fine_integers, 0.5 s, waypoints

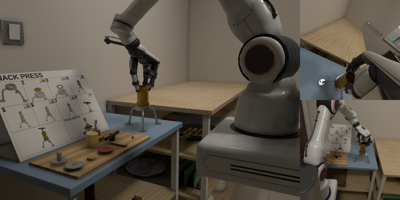R 605 -307 184, 1 0 -100, -21 -98 0, 42, tips 15 35 176, 35 96 178, 9 101 178, -14 61 80, -31 59 72. Base. Camera 14 710 324, 47 -87 -17, -88 -47 0
60458,-30667,18356,-31242,3273,-117,4227,1516,3458,17614,3479,9564,17768,934,10067,17831,-1420,6102,7952,-3122,5917,7205,0,0,0

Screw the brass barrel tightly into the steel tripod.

60117,-30656,18564,-30708,6722,-27,2781,2655,5933,17000,3255,8576,17431,827,8587,17342,-1440,6140,7926,-3066,5915,7204,-1,-8,4
